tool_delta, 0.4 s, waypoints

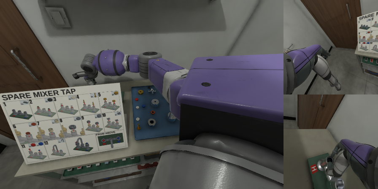R -322 400 488, 4 100 -6, -69 7 72, 12, tips 18 28 107, 18 64 107, 7 45 66, -10 42 58. L -423 164 -171, 0 100 0, 86 0 -51, 96, tips 15 12 123, 21 -106 124, 4 -106 125, -13 -107 122. Base. Head -60 43. Camera 483, 0 68 74, 100 0 0

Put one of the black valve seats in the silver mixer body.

R499501498500500500502t500501500i499505502m500500500r500500500 L500499500 B500500500 E501500
